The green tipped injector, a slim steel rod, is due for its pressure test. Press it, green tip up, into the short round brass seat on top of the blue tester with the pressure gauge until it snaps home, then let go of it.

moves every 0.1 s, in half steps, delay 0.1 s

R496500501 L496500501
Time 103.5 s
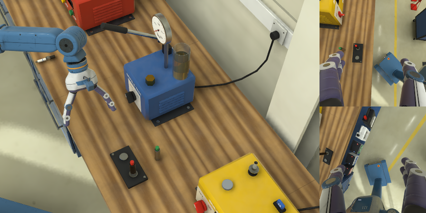C554 R410778331523597507451518415126t500425646i512574647m488574647e317740354 L447775445514589456412491453126t500575645i512426647m488426647e357741488

R496492501 L495492503
R496480501e551496489 L496480501e547496480
R496464501e551478489 L496464501e547478480
R496450501e551468489 L496450501e548468478
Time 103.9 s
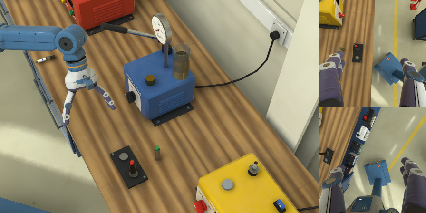C554 R410775331523597507450518415126t500425646i512574647m488574647e317739354 L447772445514589456412490453126t500575645i512426647m488426647e357740487

R495446503e553472488 L495446503e548470478
R495450503e553472488 L495450503e548472478
R496462501e549474488 L496462501e545472479
R496478501e547478488 L496478501e544476483
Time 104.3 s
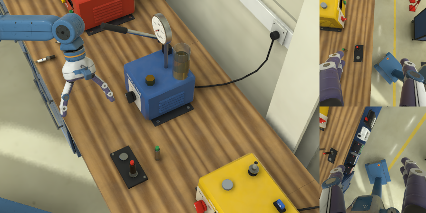C554 R410765331523597507451518415126t500425646i512574647m488574647e318729354 L447762446514589456412491453126t500575645i512426647m488426647e357731487

hold
hold
hold
hold
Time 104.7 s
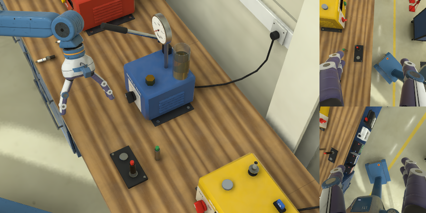C554 R410764331522597507450518415126t500425646i512574647m488574647e317725354 L447760446514589456412491453126t500575645i512426647m488426647e357726488

hold
L505516505500494500500t500488500i500512500m500512500
L516536509502488501500
L531556515502482501500t500489499i500511499m500511499
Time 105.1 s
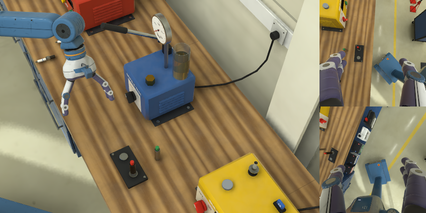C554 R410763331523597507450518415126t500425646i512574647m488574647e317725354 L449763446515589457414491450118t500568646i512433647m488433647e357727488

L540564519502476499500t500493499i500510499m500510499
L547574525503470497500t500494500i500512500m500512500
L548574528504468495500t500494500i500513500m500513500
L550580528504468495500t500494500i500513500m500513500
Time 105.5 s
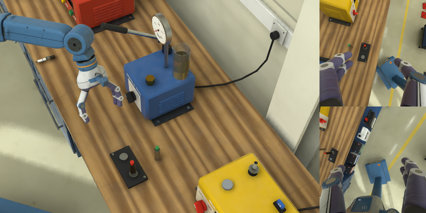C554 R410764331522597507450518415126t500425646i512574647m488574647e317725354 L459777450523590462424492435094t500558646i512447646m488447646e360728490

L553584525505468495500t500493500i500512500m500512500
L554588523505466497500t500492500i500512500m500512500
L554590521505466497500t500491500i500511500m500511500
L553590519505466495500t500491500i500505500m500505500
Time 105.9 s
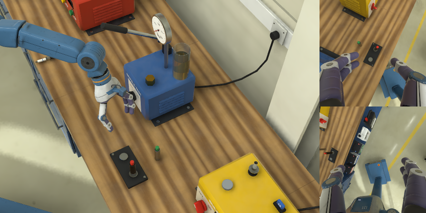C554 R410764331522597507450518415126t500425646i512574647m488574647e317725354 L472798456533590472443496418067t500548646i512464646m488464646e370732491

L552590516505466495500t500490500i500504500m500504500
L544584512503468497500t500490500
L537576508503474497500t500498500i500503500m500503500
R496496501 L528558504503482497500t500489498i500511498m500511498
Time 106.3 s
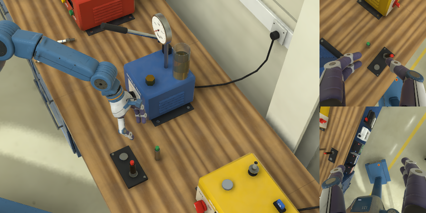C554 R410764331522597507450518415126t500425646i512574647m488574647e317725354 L482814458539590481460498408053t500538646i512467647m488467647e377736488

L520546501503488497500t500497500i500502500m500502500
L510528501t500488498i500507499m500507499
L502512501t500500501i500495501m500495501
hold
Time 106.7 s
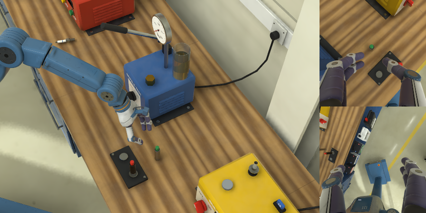C554 R410763331523597507450518415126t500425646i512574647m488574647e317725354 L487823458541590485467500406039t500529645i512473646m488473646e384740485

Lt500504501
hold
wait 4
L495498505
L492496506
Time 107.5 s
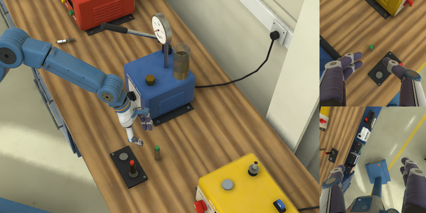C554 R410763331523597507451518415126t500425646i512574647m488574647e317725354 L487823458542590485467500406047t500533646i512468647m488468647e384740485

hold
hold
hold
L502514501t500496500i500504500m500504500
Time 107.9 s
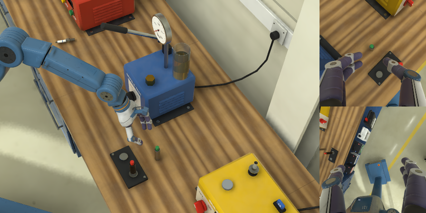C554 R410763331523597507451518415126t500425646i512574647m488574647e317725354 L486823458542590485467500406047t500533646i512468647m488468647e383740485

L511530499t500495500i500505500m500505500
L521552498500498500500t500495500i500505500m500505500
L528568495i500502500m500502500
L528572495t500490497i500507498m500507498
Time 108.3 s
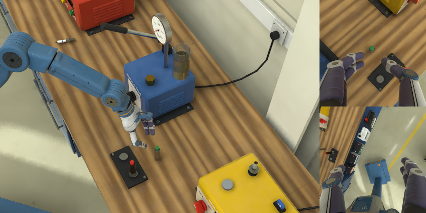C554 R410763331523597507450518415126t500425646i512574647m488574647e317725354 L490831457541590486467500406038t500528646i512473647m488473647e388743483

L524564494500500500500t500496499i500503499m500503499
L518548495t500492498i500507499m500507499
L511536497t500504501i500498501m500498501
L504522499
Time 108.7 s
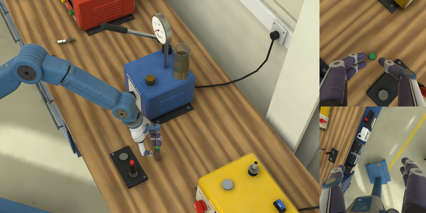C554 R410763331523597507450518415126t500425646i512574647m488574647e317725354 L496844455541590486467500406025t500521644i512478645m488478645e396752479

L499512502i500497501m500497501
Lt500502501
hold
hold
hold
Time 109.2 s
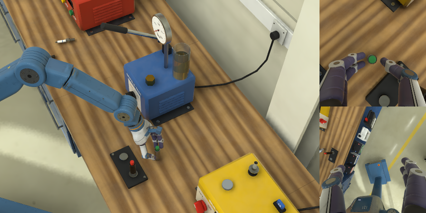C554 R410763331523597507451518415126t500425646i512574647m488574647e317725354 L497846455541590485467500406034t500526645i512475647m488475647e398755478

hold
Lt500488500i500512500m500512500
hold
Lt500497499i500502499m500502499
Lt500490496i500508497m500508497
Lt500484493i500513495m500512496
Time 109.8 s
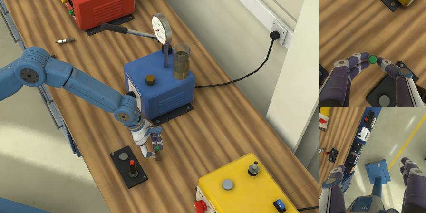C554 R410763331523597507450518415126t500425646i512574647m488574647e317725354 L497846455541590485467500406016t500517646i512483647m488484646e398754478

Lt500487495i500512497m500510497
Lt500487494i500514495m500508497
Lt500485493i500515494m500510496
L497492503t500486494m500509496
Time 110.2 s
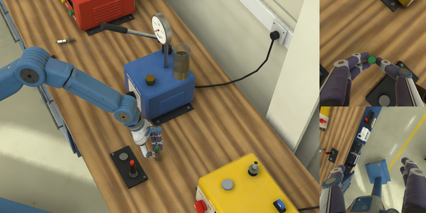C554 R410763331523597507450518415126t500425646i512574647m488574647e317725354 L497846455541590485467500406011t500514644i512484646m488488645e398754478

L495480503
L495462503500498500500m500509497
L495446505500496500500
L492428512500492500500
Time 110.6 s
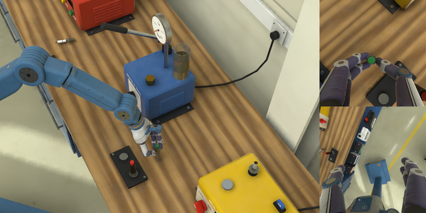C554 R410763331523597507450518415126t500425646i512574647m488574647e317725354 L497843455541590486467500405011t500514644i512484646m488488645e397753478

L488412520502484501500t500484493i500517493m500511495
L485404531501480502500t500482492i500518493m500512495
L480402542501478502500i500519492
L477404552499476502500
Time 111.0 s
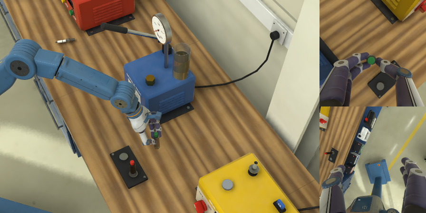C554 R410763331523597507450518415126t500425646i512574647m488574647e317725354 L496826458541590490476500403010t500514644i512484646m488488645e391747480

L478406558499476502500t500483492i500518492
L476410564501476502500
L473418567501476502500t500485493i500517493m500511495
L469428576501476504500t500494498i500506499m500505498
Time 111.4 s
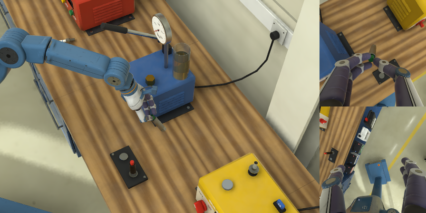C554 R410763331523597507451518415126t500425646i512574647m488574647e317725354 L492807470541591496492499400000t500504640i512494642m488495643e384741486

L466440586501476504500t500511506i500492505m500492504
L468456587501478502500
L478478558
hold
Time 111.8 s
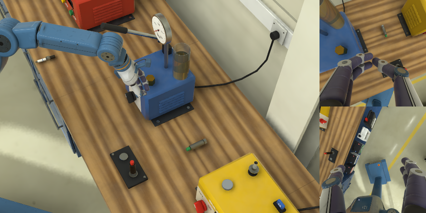C554 R410763331523597507451518415126t500425646i512574647m488574647e317725354 L487794486540592502509499400002t500510644i512491645m488490645e378738495

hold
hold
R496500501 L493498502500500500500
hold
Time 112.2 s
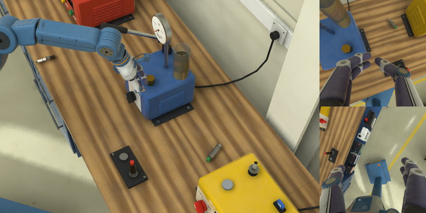C554 R410763331523597507450518415126t500425646i512574647m488574647e317725354 L486794488540592504510500401008t500513645i512488646m488488646e377738496

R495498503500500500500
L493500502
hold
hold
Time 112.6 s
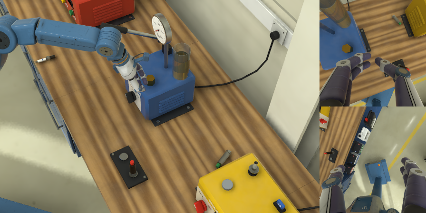C554 R410763331523597507451518415126t500425646i512574647m488574647e317725354 L486793488540592503510499400008t500513645i512488646m488488646e377738497

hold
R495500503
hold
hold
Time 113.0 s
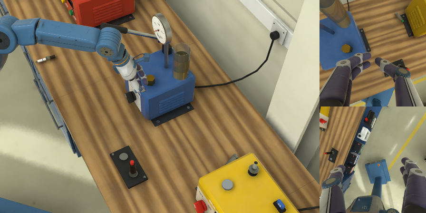C554 R410763331522597507451518415126t500425646i512574647m488574647e317725354 L486794488540592503510499400008t500513645i512488646m488488646e377738496

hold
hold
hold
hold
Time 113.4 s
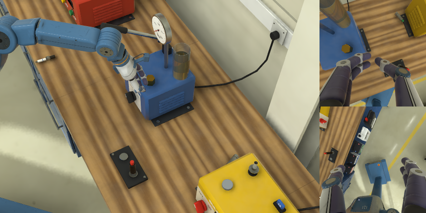C554 R410763331522597507450518415126t500425646i512574647m488574647e317725354 L486794488540592503510499400008t500513645i512488646m488488646e377738496

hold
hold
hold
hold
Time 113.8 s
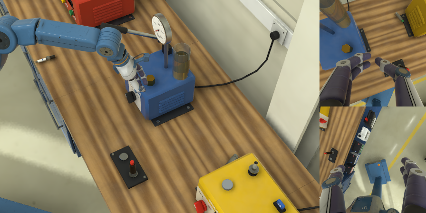C554 R410763331522597507450518415126t500425646i512574647m488574647e317725354 L486794488540592503510499400008t500513645i512488646m488488646e377738496

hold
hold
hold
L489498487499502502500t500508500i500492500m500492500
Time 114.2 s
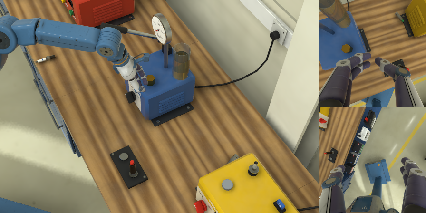C554 R410763331522597507450518415126t500425646i512574647m488574647e317725354 L486794488540592503510499400008t500513645i512488646m488488646e377738496

L484498469501506504500t500519500i500480500m500481500
L478496442500510506500t500518500m500482500
L475496425500514508500
L470494407501518511500
